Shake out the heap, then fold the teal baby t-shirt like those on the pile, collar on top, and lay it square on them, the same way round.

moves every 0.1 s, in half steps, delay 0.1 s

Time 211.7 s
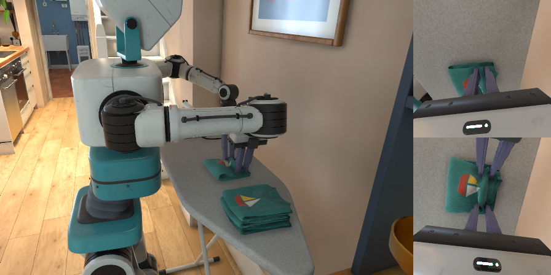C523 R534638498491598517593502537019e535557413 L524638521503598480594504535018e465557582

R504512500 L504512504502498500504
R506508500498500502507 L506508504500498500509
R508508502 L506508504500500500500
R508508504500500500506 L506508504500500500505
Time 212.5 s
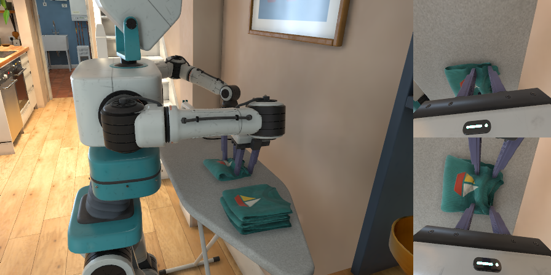C523 R536639499489598517593504537044e534558415 L526639522503598481593504536036e466557581

R508506504 L508506504
R506506504500500500506 L506508504500500500505
R510504504 L506506504
R508504504500500500506 L506506504502500500505
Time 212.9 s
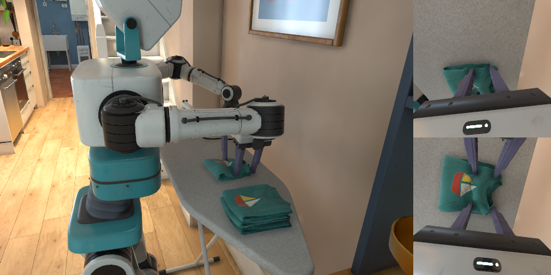C523 R537639499489598516593505537056e534559416 L527639523503598480593504536045e466557581

R508506504 L508506504
R506506502500500500506 L506506502500500500504
R510504504 L506506504
R508504504 L506506504
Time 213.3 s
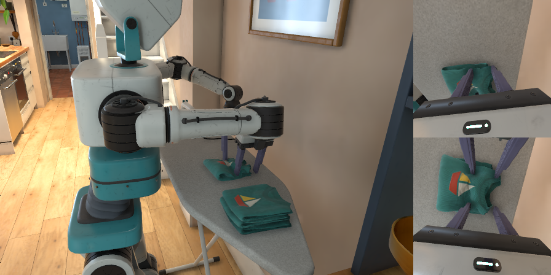C523 R539640500488598516593505537069e534559417 L528639523503598480593504536054e467557580

R510504504 L508506504
R510504504 L508506504
R508504504
hold
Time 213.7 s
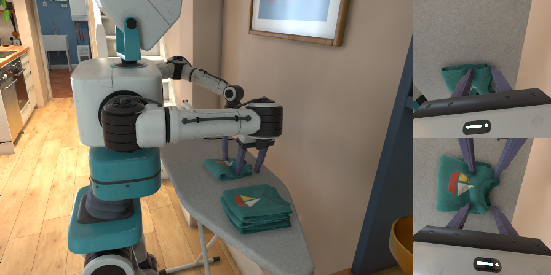C523 R540640500488598516593506537069e534559417 L528639523503598480593505536054e468558580

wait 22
R506496502 L506496504
R506488502 L506488504
R506478502 L504480502
R502470502500500500496 L500472500502500498497
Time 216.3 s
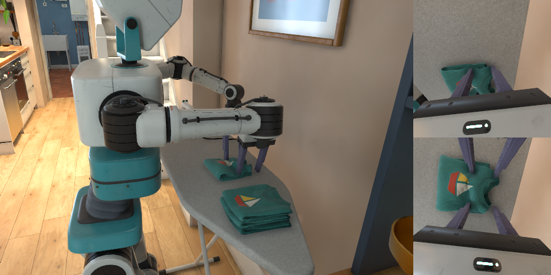C523 R541638500488598516593505537068e534558417 L529638524503598481593505536054e467557580

R498468498500500500500 L498468500502500498496
R494468498502500498492 L496470498
R490470494 L492472496500500498500
R486472490502500496496 L488474496
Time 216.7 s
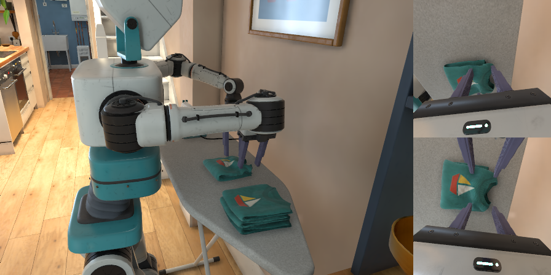C523 R540631500489598517593504537060e534554415 L528631523504598482593503536054e466554581

R484478491 L486478494500502498500
R482486489500502496495 L484484493502502496500e490488504
R476494487502502496500 L478492493502500496500e488488504
R467500483502500494495 L472500489502498496497
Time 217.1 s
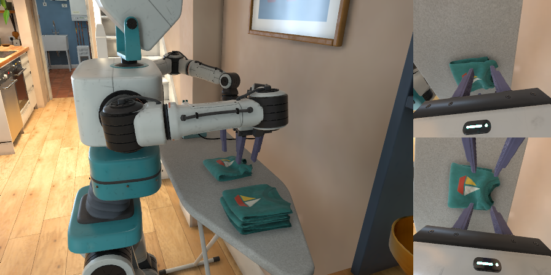C523 R535626497493598518593500536051e535550411 L524626522507598483594500535050e463552583

R459502479502500492500 L466502487504498494500
R455502479502502492495 L459504485504498494500
R453504478500502492500 L455504483504498494500
R453506478500502494495 L455504483504498494496
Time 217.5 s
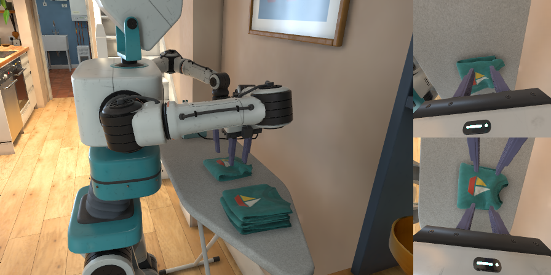C523 R527627493499598519593494535041e535547407 L517627519512598485593495537047e458552585

R457504479502502496500 L462504487504500494500
R463504483500500498500 L468506489
R472510487 L474510489
R478514491500500500500 L478514493
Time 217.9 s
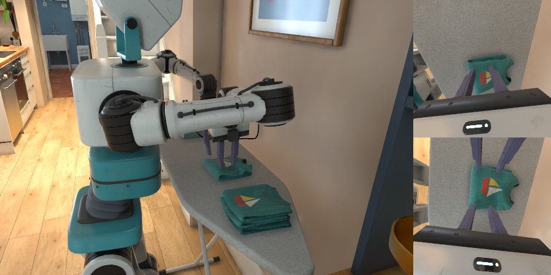C523 R518628489502598519593491535036e535546405 L509628516515598487592490537043e455552586

R480518493 L482518495500500500500
R484520493e500502502 L484520495
R488518494 L488518494
R492512498 L494514498e502500498
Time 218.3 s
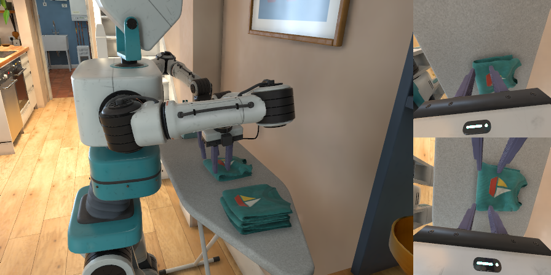C523 R514632488503598520593491534036e535547405 L505632515516598488592490537043e455554586

R496508498
L498500498
hold
hold
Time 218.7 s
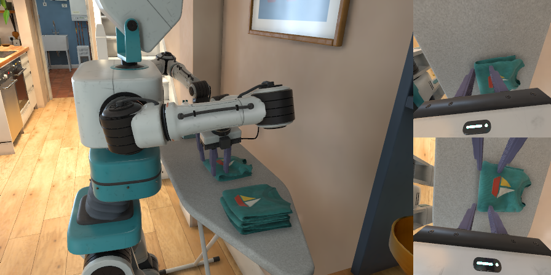C523 R513633487502598520593491534036e535547405 L504633515516598487592490537043e455554586

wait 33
R500502500 L500502500500500500497
R500506502 L498506500500498500500
R500508502500498500497 L496510500
R500510502 L494510502
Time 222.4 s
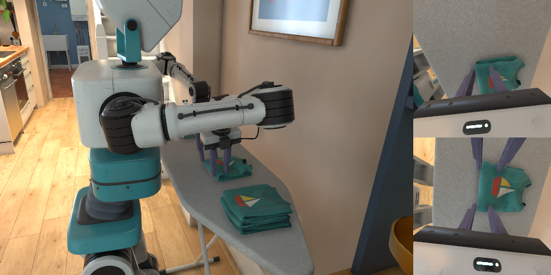C523 R513634487502598520593491535036e535548406 L504634515515598488592490538040e455554586

R500510502 L494510500500498502495
R500510500500500498500 L496510500
R500510500 L498510500
R500510500 L498510500
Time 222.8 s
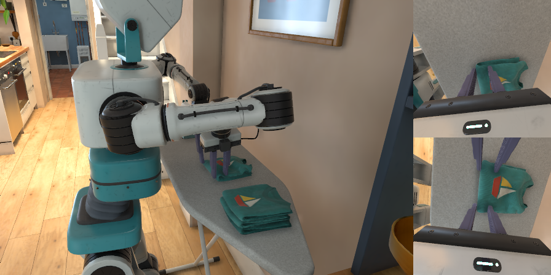C523 R513636488503598520593490535033e535549406 L503636515515598488592491539035e455555586

R502510500 L500510500
R500512500 L502510500
R500512500 L500512500
R500510500 L500512500
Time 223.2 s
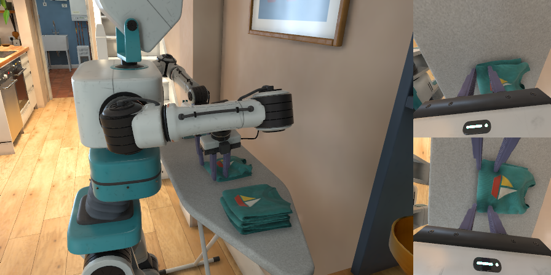C523 R513639488503598520593490535033e535551407 L503639515515598488592491539035e455557586

R502510500 L500510500
L500508500
R500500500 L500500500
hold
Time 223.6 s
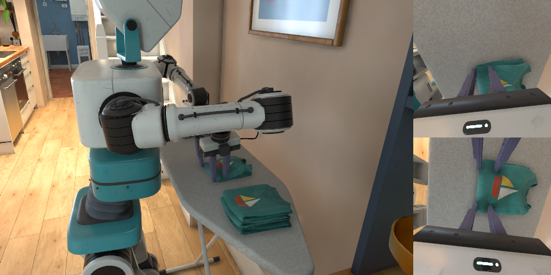C523 R513639488503598520593490535033e535551407 L503639515515598488592491539035e455557586

R502502500
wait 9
R502504500 L500504500
hold
hold
R502504500 L500504502
R502504500498500500495 L500504500500500500496
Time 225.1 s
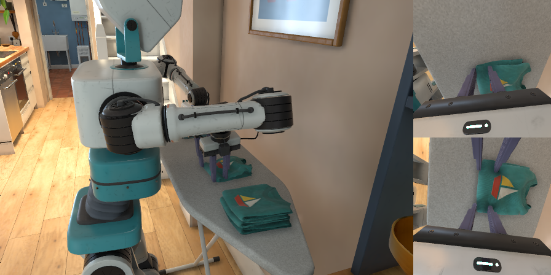C523 R513639488503598520593490535033e535551407 L503639515515598488592491539035e455557586

R500506500 L500506500
R500504500500500500490 L498506500500500500492
R498504500500500502490
R498506500 L496504498500500502496
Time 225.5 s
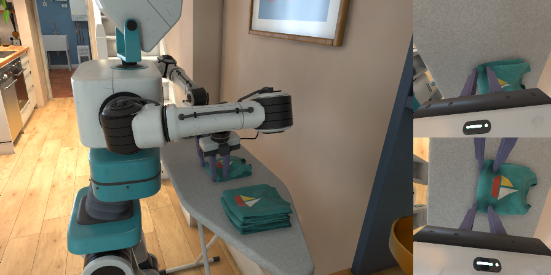C523 R513639488503598520593490535024e535551407 L503639515516598488592490539024e455557586

R496506498498500500497 L496506498
R496506496498500500493 L496506498500500502495
R496506498 L494506498
R494506498500500502490 L494506500500500502495
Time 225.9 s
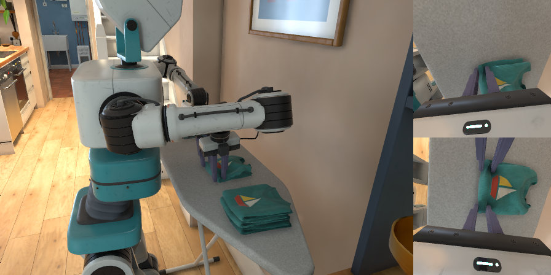C523 R513639488504598520593490535015e535551407 L502639514516598488592490538017e455557586

R494506496 L494506500
R494508496498498502495 L494506500500500502495
R494506496 L494506500
R492508494498500502496 L496506500500500502495
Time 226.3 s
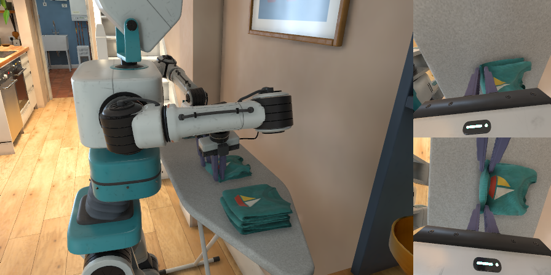C523 R512639488503598520593489536012e535551407 L501639514516598488592490538013e455557586

L494506500
R492508494498500502497 L494506500500500502497
R492508494 L494506500
L494506500
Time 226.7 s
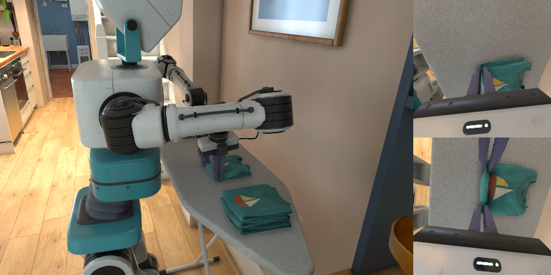C523 R512639488504598521593489535008e535551407 L501639514516598488592490538008e455557586

R494508494 L492506500
R492508494
R492508494 L492508500
hold
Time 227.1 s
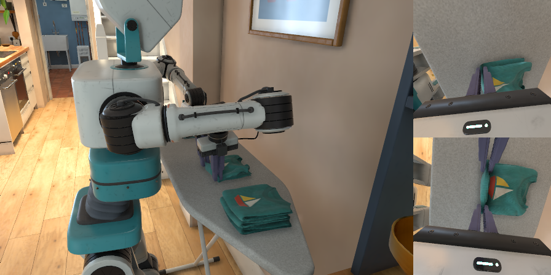C523 R511639487504598521593489535008e535551407 L501639514516598488592490538009e455557587

L494506500
R496506494
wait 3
R496506496
R496502496496500502500 L494502500
R496494496 L496494500
R498484498496498502500 L498484502
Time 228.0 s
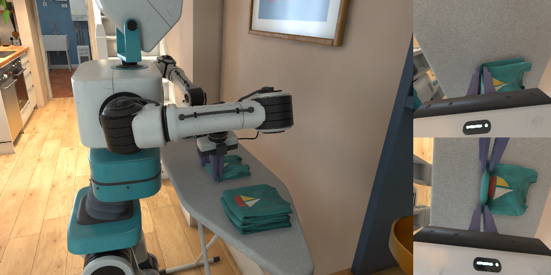C523 R511639487503598520593490535008e535550407 L500639514516598488592490538008e455557587

R502474500 L500474502500500502500
R504470500498500502500 L502468502
R504468502 L504468502500500502500
R506468502498500500500 L506468502
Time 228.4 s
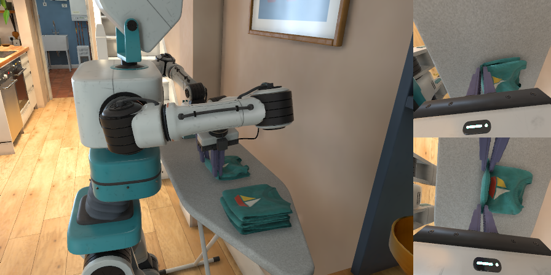C523 R511633487502598519593492536008e535547406 L500633514515598488592491538008e454554587

R508466504 L510466504
R512464506500500498500 L514464506500500498500
R518462505 L516462507
R520460507502500496500 L520460507502498498500
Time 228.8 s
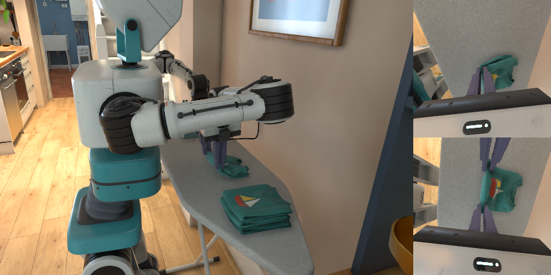C523 R514625488503598518593491536008e534543405 L503625515515598488592491538008e453551587

R522460509 L522460507502498496500
R522460509502500496500 L522460507502500496500
R520464509 L522462507502500498500e502476498
R518468507502502496500 L520468507502500498500
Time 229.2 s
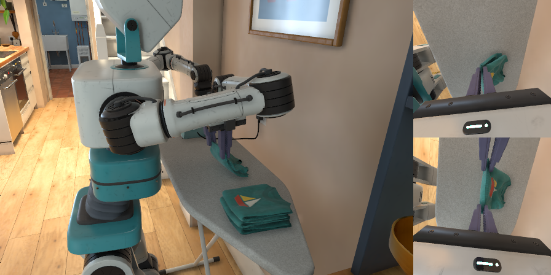C523 R518616490505598520593488535008e534540405 L508616516518598489591488539008e454547586

R518474505 L518474505502500496500
R514480506 L512482504
R508488504500500498500 L508488504
hold
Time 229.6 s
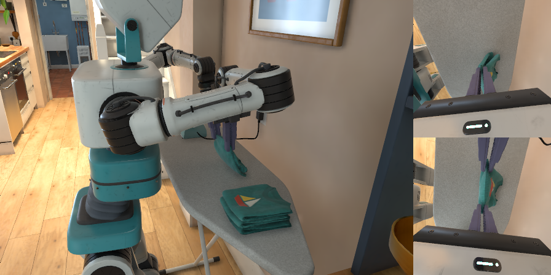C523 R522611491507598520593486534008e533538405 L511611517519598490591486539008e454545586

hold
R500500500
L500500500
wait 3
R502496500 L502496500
R506490502 L506490502500498498500
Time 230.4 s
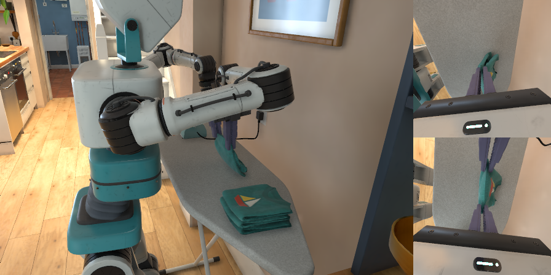C523 R522610491508598520593486535008e533537405 L511610518519598490591486539008e454545585

R510482502502500498500 L510482504
R512478504 L514476504502500498500
R516472503502500498500 L518472503502502496500
R520468503502502498500 L518468503
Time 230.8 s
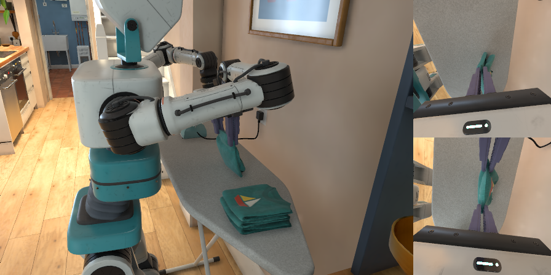C523 R525605492509597521593484534008e533536404 L515605518521597490591484539008e455543585

R520466501502502498500 L518466501500500498500
R518466499502502498500e494480490 L520466499502498496500
R516466495502502496500 L516468497502500496500
R512470494 L514470496
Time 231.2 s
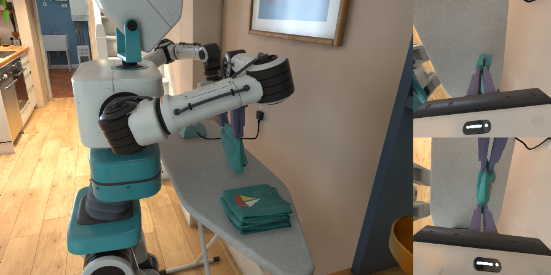C523 R529598492511597522593482533008e531532402 L518598518523597491590482539008e457541583

R512472492502500498500 L514472490500500496500
R514474486 L514474486
R513474482502502498500 L513474482502500498500
R515474479 L517474479e521476483
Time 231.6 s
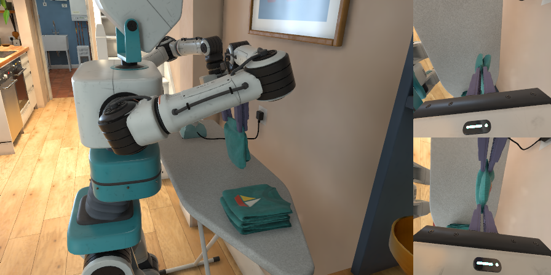C523 R532592489512596524593480532008e531530398 L521592515525596492590480539008e460538581

R517474475 L519474477
R519476473500500498500 L519476475500502498500
R521478471500502498500 L521478471
R521480471500502498500 L523480471500500498500
